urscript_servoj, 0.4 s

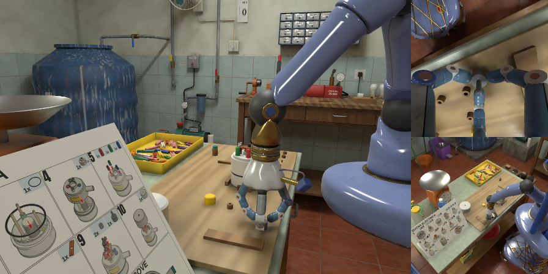R joints -90 36 -35 113 31 41 -18, 255 374 26, 0 -1 -100, 58 81 -1, 26, tips 0 -21 132, 19 11 133, -18 10 133. Torso joints 489. Base. Camera -24 927 371, 60 -76 -25, -78 -62 1
servoj([-1.5765, 0.6292, -0.6053, 1.9724, 0.5331, 0.7135, -0.3071])
rq_move(208)
set_thumb([0.000, -0.021, 0.132])
set_index([0.019, 0.011, 0.133])
set_middle([-0.018, 0.010, 0.133])
set_torso([0.489])
set_base([0.000, 0.000, 0.0000])

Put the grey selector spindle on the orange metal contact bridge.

rq_move(220)
set_index([0.015, 0.009, 0.133])
set_middle([-0.015, 0.009, 0.133])
set_base([0.000, 0.000, -0.0002])
